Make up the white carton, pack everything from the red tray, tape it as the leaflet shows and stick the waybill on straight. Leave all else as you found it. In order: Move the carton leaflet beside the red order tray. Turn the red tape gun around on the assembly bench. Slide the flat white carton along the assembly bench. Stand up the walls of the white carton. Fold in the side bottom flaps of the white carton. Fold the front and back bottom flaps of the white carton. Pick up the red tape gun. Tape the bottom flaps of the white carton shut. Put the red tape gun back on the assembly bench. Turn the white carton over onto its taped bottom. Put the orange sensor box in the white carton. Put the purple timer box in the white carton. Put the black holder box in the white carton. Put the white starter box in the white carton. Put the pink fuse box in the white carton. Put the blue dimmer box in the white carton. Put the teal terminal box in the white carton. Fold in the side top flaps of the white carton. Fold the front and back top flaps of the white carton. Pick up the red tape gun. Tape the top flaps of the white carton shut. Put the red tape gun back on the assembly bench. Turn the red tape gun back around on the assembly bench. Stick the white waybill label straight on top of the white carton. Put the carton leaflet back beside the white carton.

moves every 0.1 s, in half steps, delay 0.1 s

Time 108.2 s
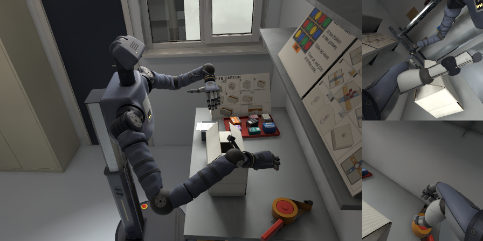C535 R575712441534586537593464498053t515513624i521580625m504581625r487581622l473583609e464699400 L525688549501591458494542591087t622496533i521395624m504394625r488393621l471397603e475695635

R506566392527544491500 L512484546506488501500
R493566394525542495500 L512486546506488501500
R483566397523542497500 L512484546506488501500
R477568398524542499500 L510484544506488501500
R471570399524542501500 L510484544506488501500
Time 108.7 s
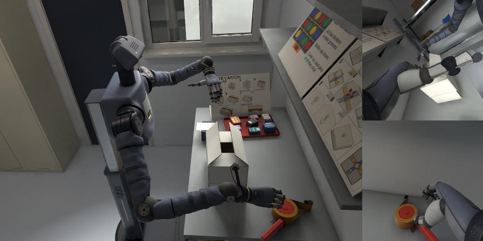C535 R573729413552576539583466455053t515513624i521580625m504581625r487581622l473583609e449708401 L528684562505593463483537591087t622496533i521395624m504394625r488393621l471397603e470689641

R466570403524542503500 L512486544506488501500
R459572408522540505500 L513486542506490501500
R453572411521540507500 L513484542506490499500
R447574414523540509500 L510484544506488499500
R442576420525538509500 L510484544504488501500
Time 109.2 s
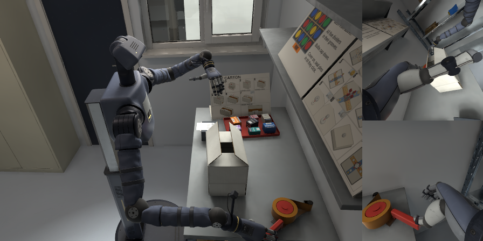C535 R561748388562571534561484422053t515513624i521580625m504581625r487581622l473583609e438717408 L532680574509595469473532591087t622496533i521395624m504394625r488393621l471397603e467684645

R439576426523538511500 L510484544504488501500
R437576429523538511500 L513484542506490501500
R451560445519530510500 L510488534506492501500
R475532473
L501500504
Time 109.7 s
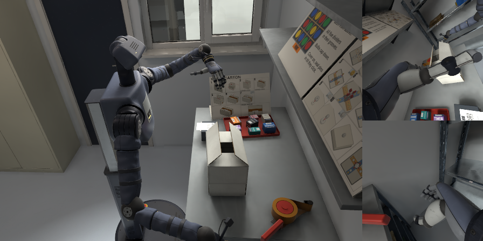C535 R549761375564570530542500409053t515513624i521580625m504581625r487581622l473583609e434722414 L534677581510596473467529590087t622496533i521395624m504394625r488393621l471397603e465680648

hold
R502498502500500500500
hold
hold
R502498502
hold
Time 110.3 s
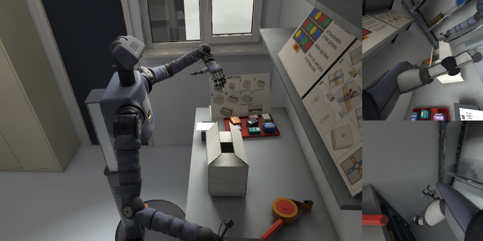C535 R549761375564571529542500409053t515513624i521580625m504581625r487581622l473583609e434722414 L534677582510596473467529590087t622496533i521395624m504394625r488393621l471397603e465680648

hold
hold
R500496500 L500496500e496492503
R500484500e499482496 L500482500e496480503
R500466500e499466496 L498466500e498466502
R498452500e498456498 L498452500e502458500
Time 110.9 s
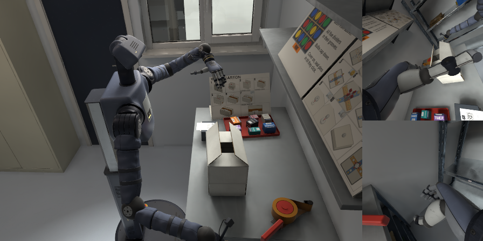C535 R550759375564571530542500409053t515513624i521580625m504581625r487581622l473583609e434719414 L534675582510596473467529590087t622496533i521395624m504394625r488393621l471397603e465676648

R498444500e498454498 L498446500e504454499
R500450500e498456498 L500452500e502456500
R500458500e500458500 L500458500e500460500
R500462500e500458502 L502462500e498460500
R500470500e502458502 L500470500e494460501
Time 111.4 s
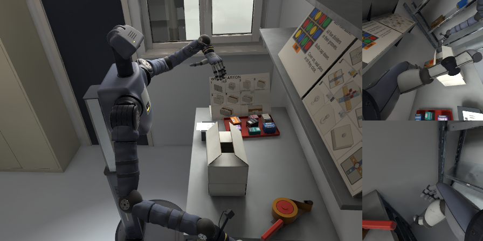C535 R549745375564571529542500409053t515513624i521580625m504581625r487581622l473583609e433707414 L534661582510596473467529590087t622496533i521395624m504394625r488393621l471397603e465664648

R500484500e502474502 L500484500e494476501
hold
L500500500
hold
hold
